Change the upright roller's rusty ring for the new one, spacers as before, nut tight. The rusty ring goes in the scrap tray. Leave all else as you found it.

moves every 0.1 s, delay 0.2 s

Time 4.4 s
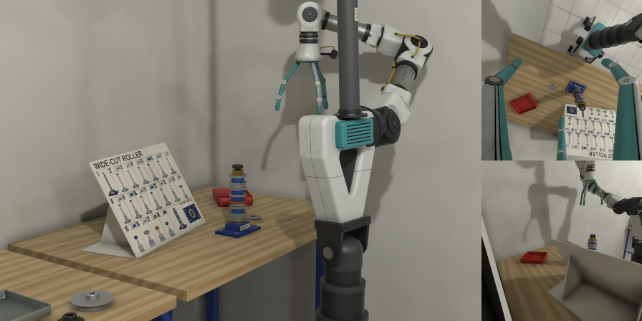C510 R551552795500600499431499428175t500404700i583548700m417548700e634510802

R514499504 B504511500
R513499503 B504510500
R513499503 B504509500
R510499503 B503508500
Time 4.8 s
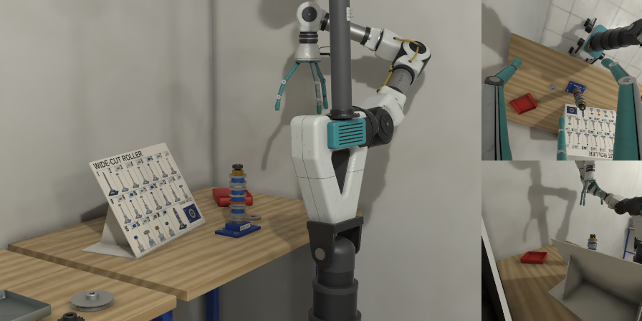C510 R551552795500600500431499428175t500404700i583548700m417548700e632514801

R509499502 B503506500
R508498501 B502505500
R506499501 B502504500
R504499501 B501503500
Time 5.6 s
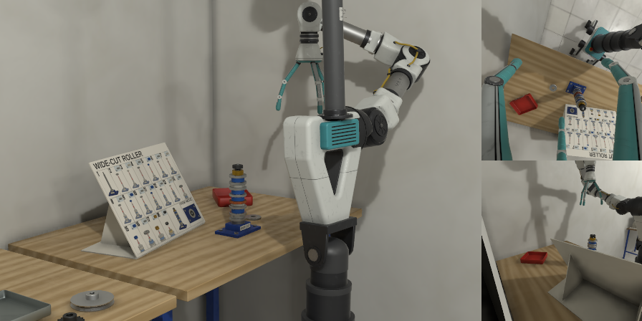C510 R551552796500600500431500428175t500404700i583548700m417548700e632517799

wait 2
R500499498
R501499499500500501500
R502499500500501502500
R504499500499501502500e509509499
R505500501499501503500e511510498
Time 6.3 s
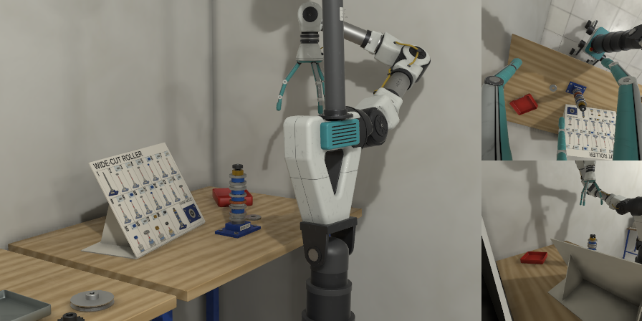C510 R552552796499600499431499428175t500404700i583548700m417548700e632518799

R505500501498502504500e513512497
R506501502498502505500e515515497
R506501502497502505500e516517497
R507502503497502506500e517520497
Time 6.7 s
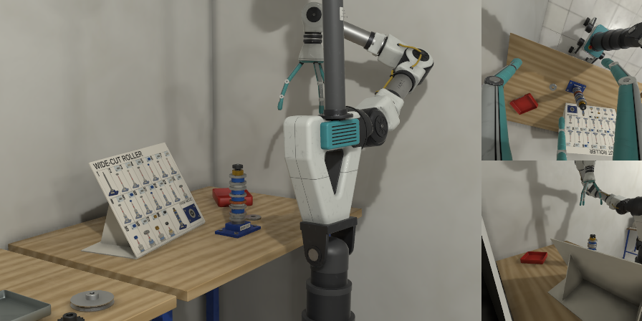C510 R553553797496600498430495429175t500404700i583548700m417548700e636520798

R507502503497502507500e517522497
R506503503496502508500e518526498
R505503503496501509500e517528499
R504505503495500510500e517531499
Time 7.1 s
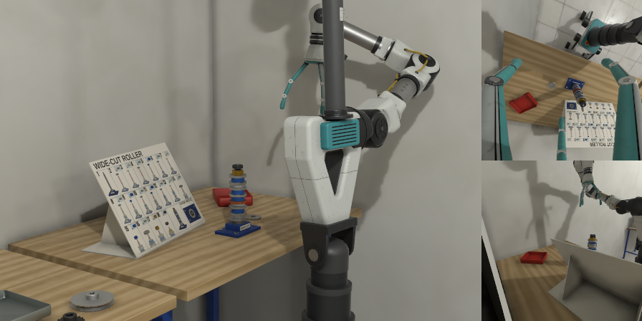C510 R555554798488599494428487431175t500404700i583548700m417548700e641526797

R502505502495500511500e515533500
R500506502495499511500e514536501
R498506501495498512500e509539504
R495506500494497512500e506541506
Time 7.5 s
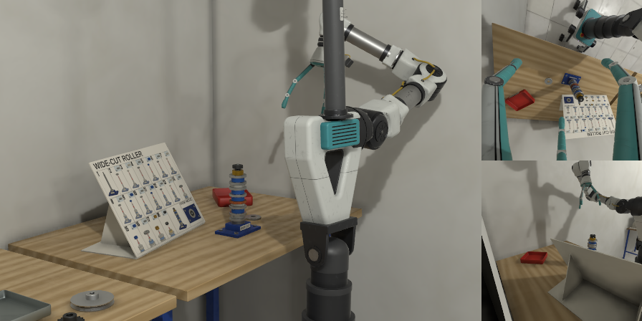C510 R555555799477596488430475433175t500404700i583548700m417548700e646535796

R491506499494496513500e501541508
R487506497494495513500e498542510
R483505496494494513500e494543512
R479504494495492513500
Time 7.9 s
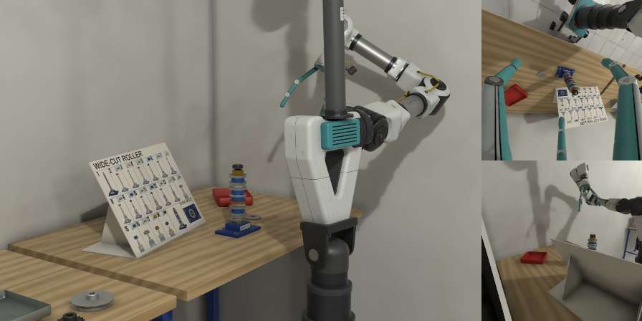C510 R553557799464591481437461433175t500404700i583548700m417548700e648547798

R476502492495491513500e483543518
R472500490495489513500e476540521
R468496486496488513500e469539524
R464494483497487512500e465535525
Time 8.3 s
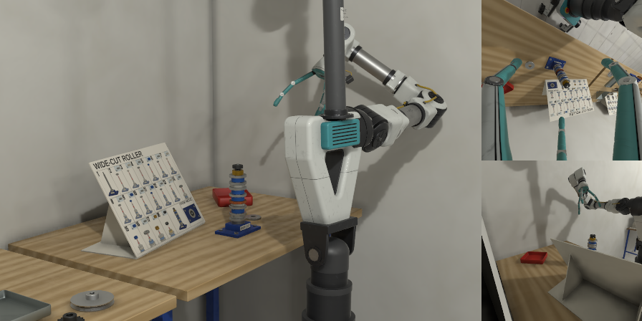C510 R546559797453583471450447431175t500404700i583548700m417548700e644558802

R461492481497487511500e463526524
R461493480497488508500e462517522
R462495480497490504500e465508519
R463500481497493499500e469498516
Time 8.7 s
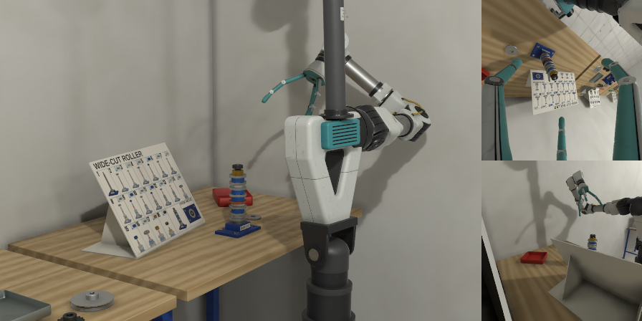C510 R534557791447575460468439427175t500404700i583548700m417548700e630568811

R465505483497496495500e471493514
R467508484497499491500e471488513
R469509484498500489500e471485512
R469509483500501488500e471481511
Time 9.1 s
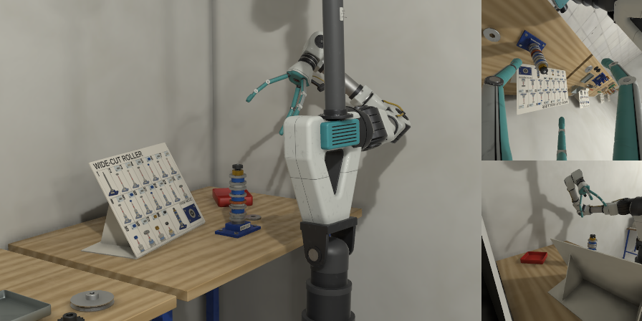C510 R522558785452574453473437427175t500404700i583548700m417548700e617566817

R471509483502501488500e472476509
R473509483504502488500e474474507
R476509485505503487500e473472506
R478509486506503487500e475469504
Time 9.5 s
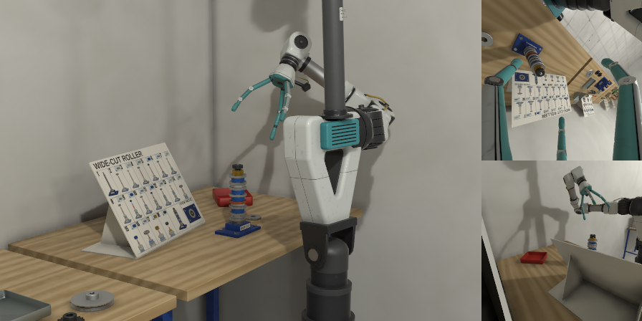C510 R513562780463580453464441427175t500404700i583548700m417548700e606559821

R480510489507504487500e478468502
R483508491509505488500
R486508493510506488500
R489508495510506489500e486463495
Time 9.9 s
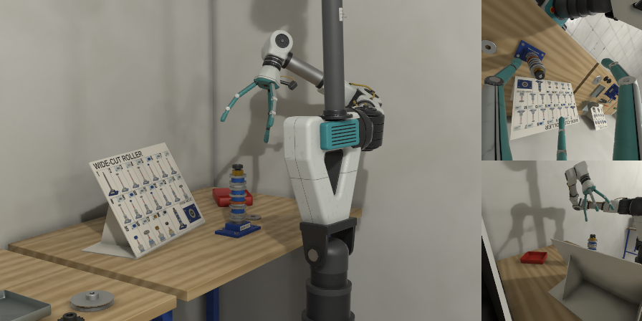C510 R506566777474588460453453425175t500404700i583548700m417548700e596548822

R490508499510507489500e491460493
R493506501510508490500e496459491
R495505503510508491500e494465491
R496505505510508492500e495467490
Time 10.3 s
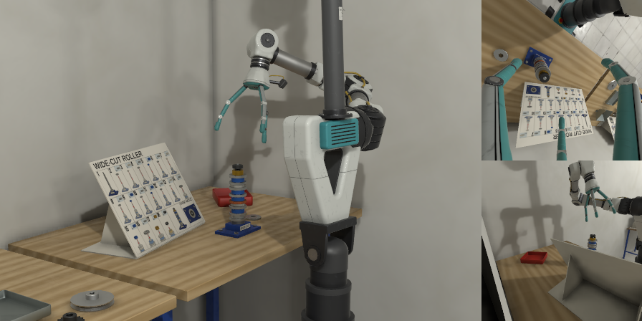C510 R503570776484595472443468424175t500404700i583548700m417548700e590536820

R498504506510508492500e495472491
R500503507510508493500e496475491
R500501508510507494500e496477491
R500501508509507495500e499478491
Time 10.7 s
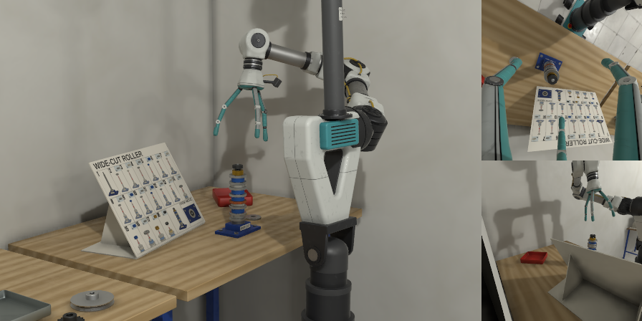C510 R502572779492598484433483427175t500404700i583548700m417548700e588525817

R501500507507506495500e500480491
R502499506506506496500e501483492
R502499506505505497500e502488494
R501499504505504498500e502490495
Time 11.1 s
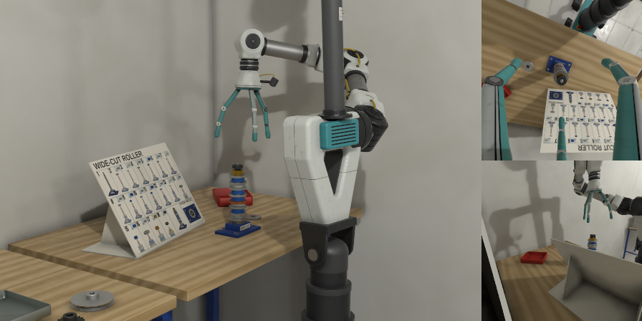C510 R502573783497600494427494432175t500404700i583548700m417548700e587518814

R501499503
R501499501503502499500
hold
hold
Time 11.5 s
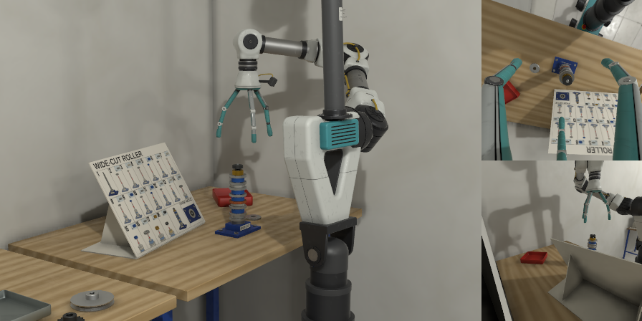C510 R503573785499600499424499435175t500404700i583548700m417548700e587515812

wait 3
R500498498
R500497497
hold
hold
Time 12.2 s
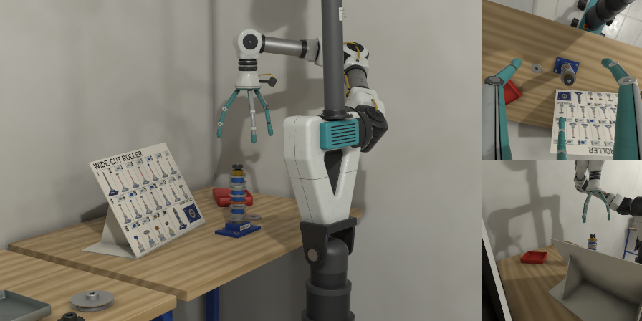C510 R503573786500600500424500436175t500404700i583548700m417548700e586514812

hold
R499500498t500501500i499499500m501499500
Rt500507500i494497500m506497500
R498502497500501500500t500512500i490494500m510494500
R497504497t500511500i490495500m510495500
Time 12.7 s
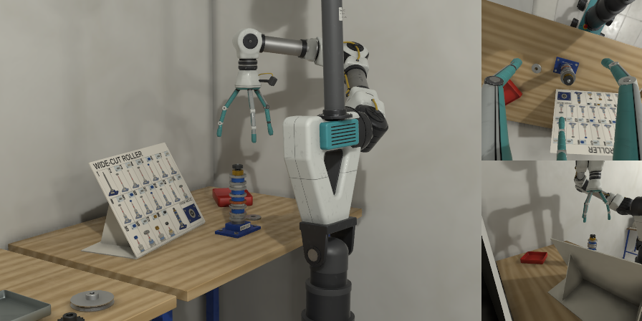C510 R503572785500600500424500436175t500405700i582547700m418547700e586514812

R495506496t500511500i491495500m509495500
R494507496500501500500t500511500i491495500m509495500
R493509496t500511500i491494500m509494500
R492511495500502500500t500511500i491494500m509494500
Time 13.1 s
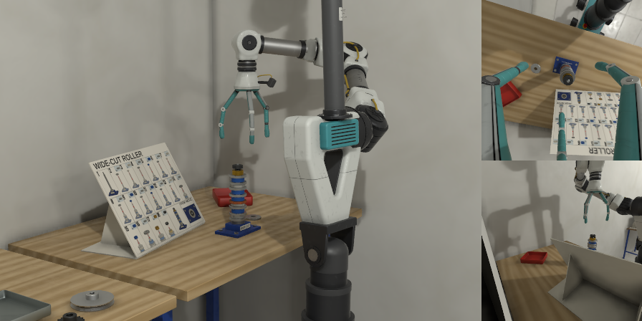C510 R502574785500600500423500436146t500421700i569540700m431540700e585515812

R490513495t500511500i491494500m509494500
R489514494500502500500t500511500i490495500m510495500
R489516494t500511500i490495500m510495500
R490516494500501500500t500511500i490495500m510495500
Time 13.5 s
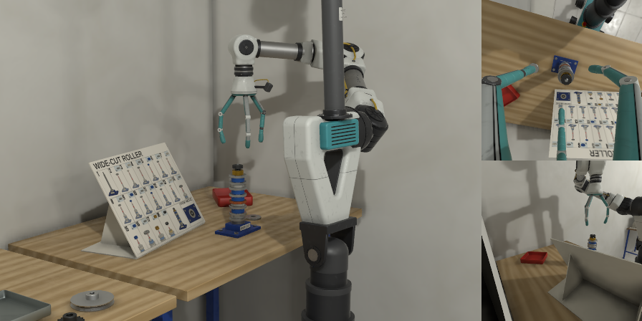C510 R499578784500600500422500438116t500436700i557532700m443532700e582515813

R492516495500501500500t500511500i490494500m510494500
R493515496500502500500t500512500i490494500m510494500
R495514497t500512500i490494500m510494500
R497512497t500512500i490494500m510494500
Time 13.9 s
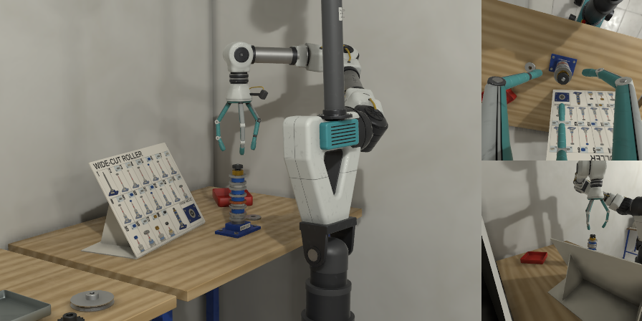C510 R496584782500600500421500439087t500451700i544525700m456525700e578517813

R498509498500501500500t500512500i490494500m510494500
R499507498t500506500i490494500m510494500
R500505498500502500500t500505500i495497500m505497500
R500503498
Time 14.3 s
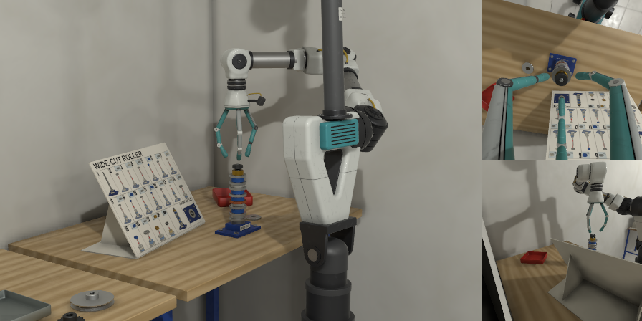C510 R495588782501600500420500440056t500467700i531518700m469518700e577518814

Rt500510498i491495498m509495498
Rt500501500i498499500m502499500
Rt500498500
hold
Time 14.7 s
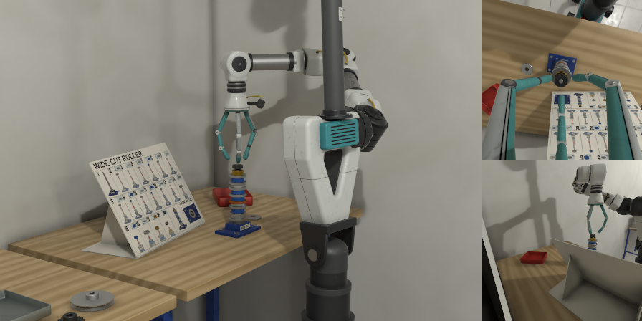C510 R495589782501600499419500441038t500475699i522513699m478513699e577518814

hold
hold
R500502499
R501506499501500501500e504502501
R501512498e505503502
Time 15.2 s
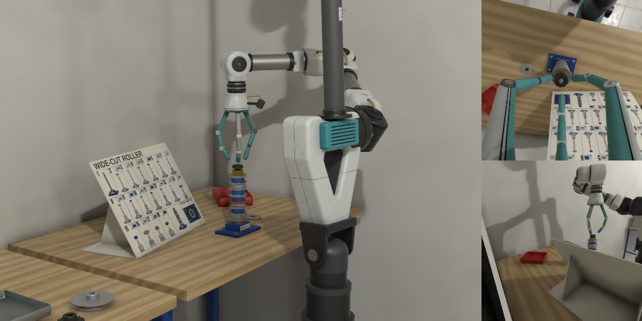C510 R495589782500600499419500441045t500471699i525514700m475514700e577519814

R501516498
R501516498
R500513499
R500507499
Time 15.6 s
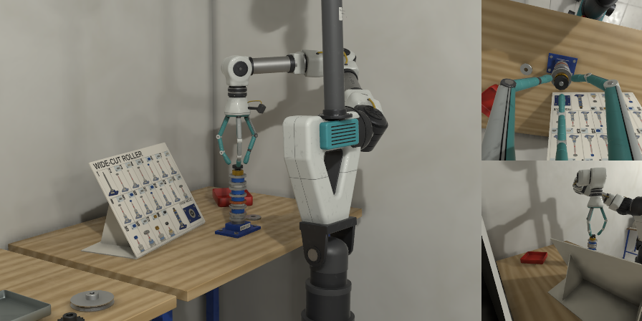C510 R495594782500600500419500441045t500471699i525514700m475514700e577520814

hold
hold
hold
Rt500503500i497498500m503498500
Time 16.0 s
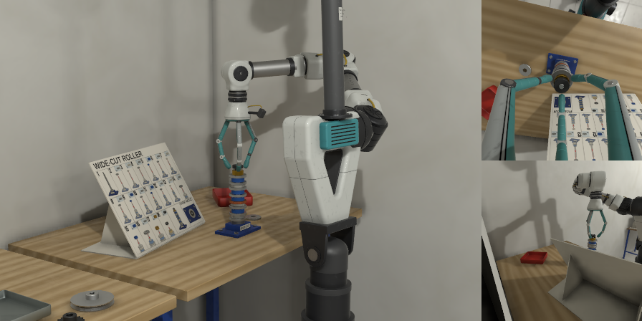C510 R495596782500600500419500441045t500471699i525514700m475514700e577520815

Rt500505500i495497500m505497500
Ri495497500m505497500
Rt500505500i495497500m505497500
Rt500505500i495497500m505497500
R500499498t500505500i495497500m505497500
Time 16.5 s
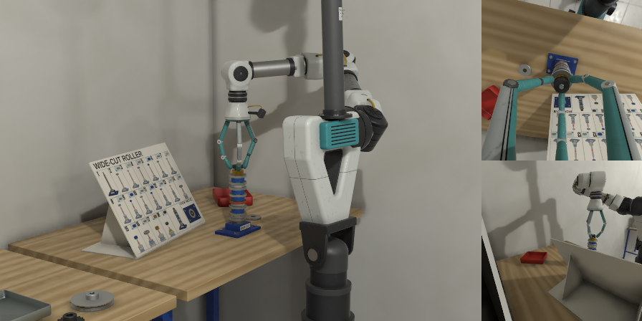C510 R495596782500600500419500441033t500476699i520511700m480511700e578520815

Rt500501500i498499499m502499499
Rt500512496i483490493m517490493
Rt500524491i468482485m532482485
Rt500532486i459477478m542476478
Rt500531487m541477479
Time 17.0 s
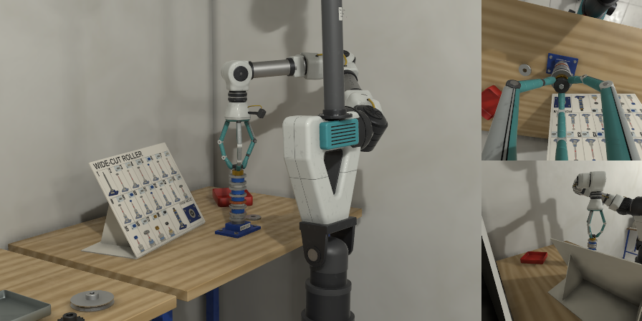C510 R495597782500600500419500441027t500480699i518509699m482510699e577520815

Ri459478479
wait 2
R499498498500493500500t500527489i462480481m538479481
R499498498500487499500t500525491i464481483m536480483
R499498498500482499500t500524491i466482484m535482484
